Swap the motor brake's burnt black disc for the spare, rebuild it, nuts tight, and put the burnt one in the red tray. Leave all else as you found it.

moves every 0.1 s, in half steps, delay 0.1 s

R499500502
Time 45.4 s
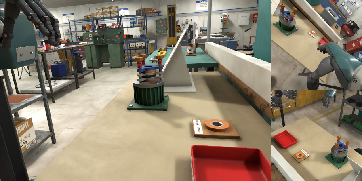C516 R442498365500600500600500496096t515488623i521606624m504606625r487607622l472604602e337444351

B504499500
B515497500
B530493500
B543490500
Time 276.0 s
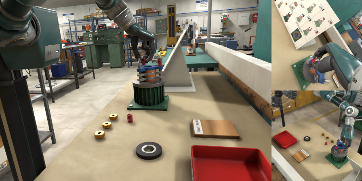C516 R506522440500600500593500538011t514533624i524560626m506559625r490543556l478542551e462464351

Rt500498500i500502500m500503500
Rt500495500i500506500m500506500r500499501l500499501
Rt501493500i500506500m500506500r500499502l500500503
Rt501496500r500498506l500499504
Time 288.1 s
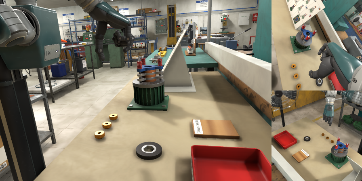C516 R483512386500600501584499554036t515508620i516575608m506544574r490540566l478539559e399487322

R453572428497486501500t501510490i500498500e404554515
R465588443499486502500t499501503i500495499m500500499
R474600459500488500500t500512499i502485495m500500497r500500498l501500498
R482612474498490499500t500501498i500500501m500499500r500499500l501500500
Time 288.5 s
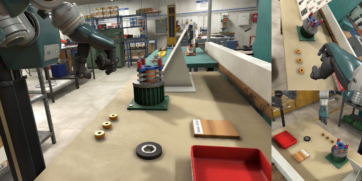C516 R475528372500600501578500562024t516518610i517571607m506544574r490540566l478539559e383495325

R488612487498492499500t500498496i499505501m500500501r500500501l500500501e474510508
R493604495498492499500t501496498i499508502r500500501
R496588499t501500499
R497554501500498500500t500502500
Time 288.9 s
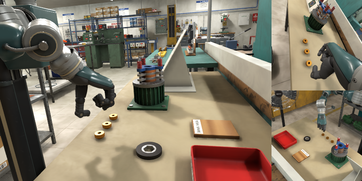C516 R473551369500600500575500567023t517519606i517573607m506544574r490540566l478539560e380495325

R499522502
hold
hold
hold
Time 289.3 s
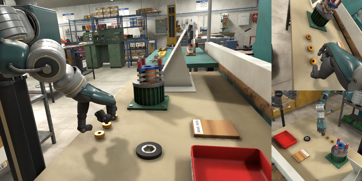C516 R473556369500600500574500567022t516521606i517573607m506544574r490540566l478539560e381494325

R499518502
R501538503t500503500i500497500
R501542503t501505500i500495500
R499530502498498499500
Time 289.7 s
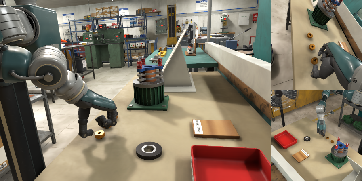C516 R473561369500600501575500567020t516523607i517571607m506544574r490540566l478539560e382494325

R499516504i501495500
Rt500502500i500496500
Ri500497500
Rt500498500i500499500
Rt501510496i502489495m500500499r500500498l501500499
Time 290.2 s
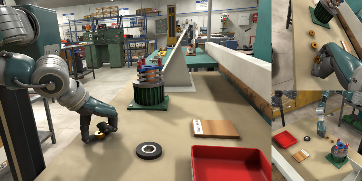C516 R473564369500600500574500567013t517526607i517566608m506544574r490540566l478539560e384493324

Rt502521490i504480488m500500497r500500497l501500497
R499492502t503525488i505478486m500500497r500500497
R499464502500496500500t502520491i503482489m500500497r500500497l501500497
R501430503500488500500t502518492i502482491m500500497r500500497
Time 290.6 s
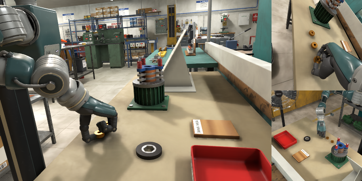C516 R473563369500600500574500567009t517529605i518563606m506544571r490540563l479539557e383493324

R501402503500464500500t502516494i502484493m500500497r500500497l500500498
R501388503502442501500t502513495i500486494m500500497r500500497l500500498
R505382504502428501500t502509496i500489495m500500497l500500498
R507384509501422503500t502507497i502491497m500500497r500501497l500501498
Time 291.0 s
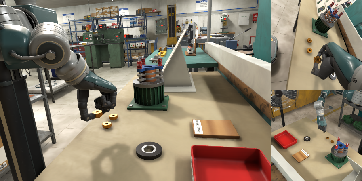C516 R473543369501600500551500586010t517529607i518564608m506544567r490540559l479539554e388492323

R519392524501410503500t501504498i501493498m500500497l500501498
R534402542501398503500t500503498i501495498m500500497l500501498
R552422563500390500500t499501499i501496498m500501498r499501499l500501499e671424514
R564442578500388500500t499500499i501496498m500501500r499502500l500501500e682420537
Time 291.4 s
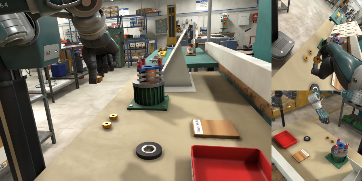C516 R478521375500600500488500599011t518529606i517565609m506544563r490541557l479541552e415480323

R569462586499390502500i500496498m500500503r500501501l500500501e684426563
R570478589499394502500t499500499i500497498m500499504r500500503l501499502e676442586
R572488591500398500500t500502499i501496498l501499502e661462602
R572492591502402501500t500504498i501494497r500500501e645478613
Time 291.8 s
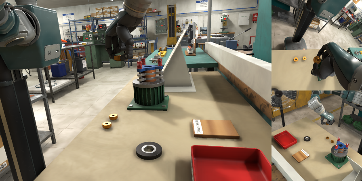C516 R492514392500600500421500562012t518527606i517565608m506544566r490542559l479540553e451468340

R572498591500404500500t500506498i501492497m500501498r500501498l500501499e628486624
R572498591501404498500t500506497i501491496e608470638
R572498591501404498500t500506498m500500497r500501498l500501498e584448651
R569496588499406497500t500505498i501493497m500501498r500501498e561430662
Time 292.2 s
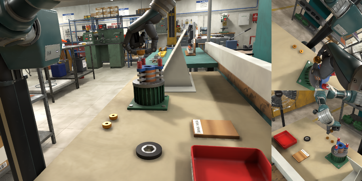C516 R508514411499600501400499497011t518528606i518564608m506545565r490542558l478541553e474461368

R563496580499414497500e539438654
R555494566499428497500t500504498i501494498l500500499e522460629
R535496540499456497500t500503498i501495498e511482578
R514498515501480496500
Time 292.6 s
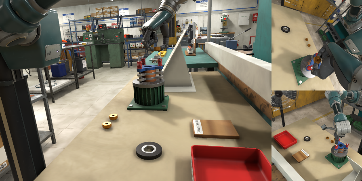C516 R520513426499600500417499444012t518528606i517564608m506545563r490543556l478542551e479452394

R502500501t500502499i501495498
Rt499501499i501495498m500499501r500500501l501500501
Rr500499501
Rm500499502r500499501
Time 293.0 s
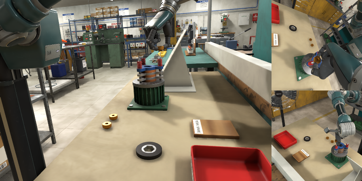C516 R521514427500600501420500440012t518528607i518565608m506545564r490543557l478542551e479452394

R497502503t500502499
R498512506m501500500
R497524508t500503499i501494498m500501499
R497522508r499501499
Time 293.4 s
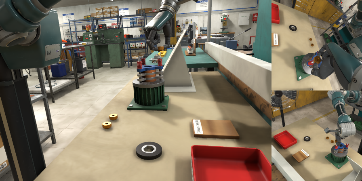C516 R521515427500600501420501441011t518528607i518565608m507544565r490542557l479542552e480453394

R498512506i501495498
Rt500502499
R497500501i500496498r500500501
Rt499501499m500499501r500499501l500499501
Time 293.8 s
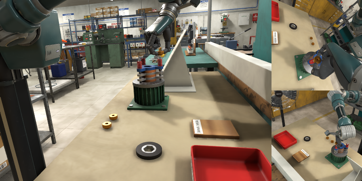C516 R521518428500600501420501441012t518528607i518565608m506545564r490543557l479542552e480454394

Rm500499502r500499502l500499502
Rm500499502
Rt500502499i501495498
Rt500503498m500500499r500500499l501500499
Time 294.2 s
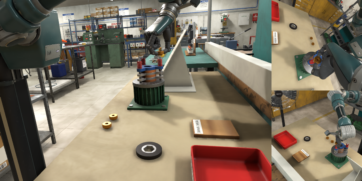C516 R521518428500600501420501441011t517528607i517565608m506544566r490542559l478541554e480454394

Ri501494497m500501498r500501498l500501498
R496498501
hold
Rm500500499r500500499
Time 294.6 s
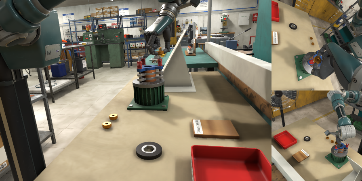C516 R521518428500600501420501441012t517528606i518564608m506545564r490543557l478541552e480454394

Rt500504499
Rm500500499
R499506504t500504498l501500499
R497516503r500501499
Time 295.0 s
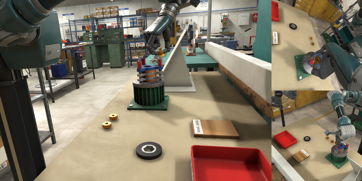C516 R521518428500600501420501441012t517528607i518564608m506545563r490543557l478541551e480454394

R497518501t500503498
Ri501495498
hold
Ri501494498
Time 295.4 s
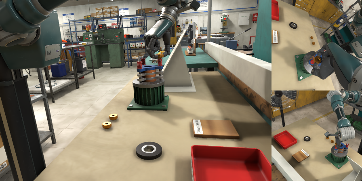C516 R521521428500600501420501441011t517528606i518565608m506545563r490543556l478541551e481456394

hold
R499498502500524500500
R499498502500568500500
R500498500500600500500
R500498500500612500500
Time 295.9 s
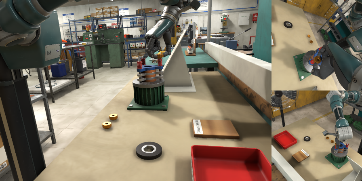C516 R521520428500600501405500467011t517528607i518565608m506545563r490543556l478541551e481459390

R500500500500612500500
R502500501500614500500e481524421
R502500501500614500500e472532405
R500500500500614500500e462542393
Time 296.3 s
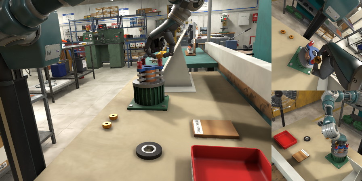C516 R521520428500600500411500545011t517528606i518565608m506545563r490543556l478541551e478464375

R501500498500614500500
R501500498501614498500
R501500498499614497500
R501500496501614498500e430464433
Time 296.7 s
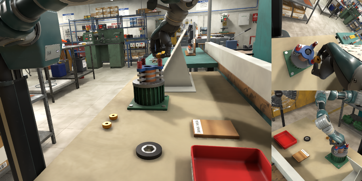C516 R522520427499600499471500596011t517528606i518565608m506545563r490543556l478541551e467465355

R501498496501610496500
R501498496499602496500t500503499i501493497
R499498497501592498500e455420501
R499498497501576498500
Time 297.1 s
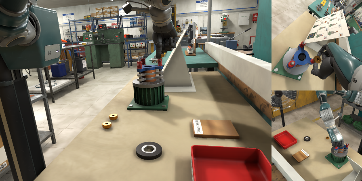C516 R522520427499600500544501590011t518528606i518565608m506545563r490543556l478541551e456452350

R501498498499564497500
R500498500499556497500e479402565
R499496497499554497500e483412571
R499496497498556499500e490442554
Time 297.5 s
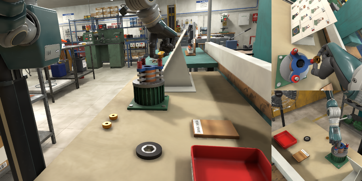C516 R522521427499600501576500565012t518528607i518564607m506545563r490543556l478541551e452438358

R498496499498556499500i501494498e497468537
R498496499499556497500e504486525
R498496499499558497500t499503498i501495498e512502513
R498498499498578499500e531522509
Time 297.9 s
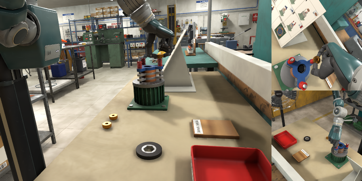C516 R521521426499600500597500525012t518527607i518564608m506545563r490543556l478541551e452430367

R497498501498598499500t499502498i501496498m500500501r500499501l500500501e552540514
R497498503498610499500i500497499m500500502r500499502l500500502e567550528
R498498506498614499500t500501498m500499503r500499503l500499502
R498498506498614499500t500502498l501499502
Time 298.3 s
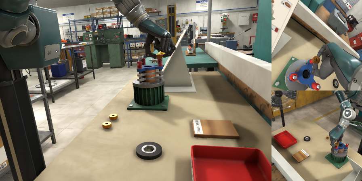C516 R521521426500600501590501457012t517527607i518563607m506545565r490542557l478541552e463437373

R498498506498608499500i500498499
R499498504498570499500t501501500i500499500m500501499r500500499l500501500
R501498503497520501500t501500500i500501500l500501499
R502498501499460502500t501499500
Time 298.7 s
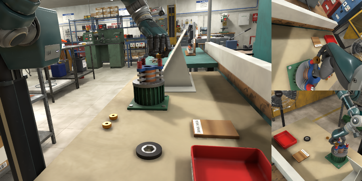C516 R520521426501600500550500413012t515527608i518564608m506544566r490542558l478541553e468437384

R502500501499416502500t501498499i500502499l500500499e471500432
R501500498499392502500t501497499i500502499
R498500499499386502500t500495499i499506500m500499501r500500501l500500501e462540387
R497500501500384500500t500496499m500499505r500498503
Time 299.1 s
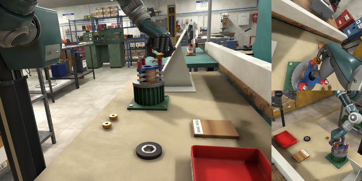C516 R521521426500600500589500455017t516523607i518566607m506545565r490542558l478541552e462440367

R499502502500386500500i499504500m500499506r500497504l501497503
R499500504500396500500t501501500i500502500m500500506r500498504l501498504
R499498504503408499500m500500504r500500502l500499502
R499498504503416499500t500502500r500500502l500500502
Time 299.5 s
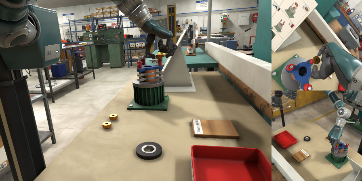C516 R522521426499600499596501528022t517521606i517571607m506544572r490539562l479539556e455451351

R501500504501418498500m500500502r500500502l500500502
R500502506500420500500m500500501r500500502e509582469
R498500506502420501500l501500502e519606475
R497502503502414501500r500501501e529616489
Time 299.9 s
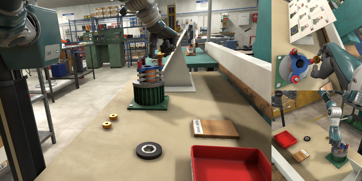C516 R522520427500600499571501571021t516522606i517572607m506544574r490539564l478539558e455460346

R497500503502408501500r500501501e540602512
R498502506502400501500l500500501
R497500508502392501500
R497498508500388500500
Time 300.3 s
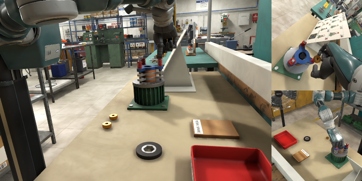C516 R522521427500600500504500600020t516522606i517572607m506544574r490540566l479539560e466481351

R495498507500388500500e564508582
R496498505500386500500e561486592
R494498504500386500500
R494498504498386499500e550480598
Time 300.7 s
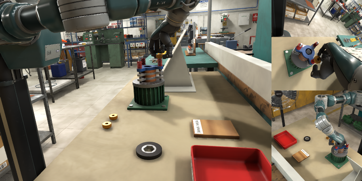C516 R522521427500600501431499572020t516522606i517572607m506544574r490540566l479539560e478481368

R494498504496388499500e536456591
R497496503496390499500e522422588
R496494501496394499500e507404581
R496494499499394497500t501505500i500495500e500410572
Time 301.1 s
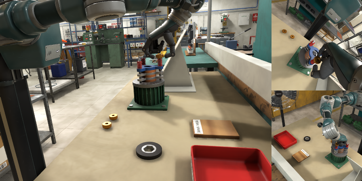C516 R521521428499600501400499502020t516522606i517572607m506544574r490540566l479539560e483468385

R497496497499392497500e495432556
R499498497498416499500i501495500
R498498499497458501500i500496500
Rt500501499i501497499l500500499
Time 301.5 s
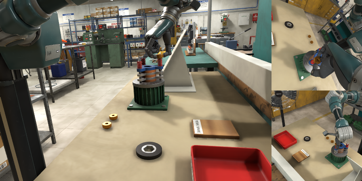C516 R521520427500600500419500442014t518526607i517566607m506544574r490540566l479539560e482459392

Rt500512495i502488494m500500497r500500498l500500498
Rt502524488i504479486r500500497l501500497
Rt503525487i505478485m500500497r500500497
R499498504501510498500t502521490i504479488m500500497r500500497l501501497
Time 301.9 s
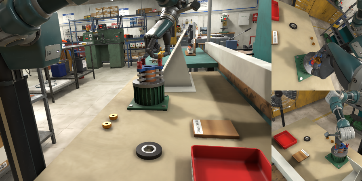C516 R521521427499600500420499440011t518528606i519564607m506544571r490540563l479539557e482459392

R499498504501548498500t502520491i503480490m500500497r500500497e501508496
R499500504501588498500t501518492i503482491m500500497r500500497l500500498
R501500504499608497500t500515493i503484492m500500497r500500497l500500498e499516468
R502502501499612497500t500512495i500487494m500500497l500500498e490508450
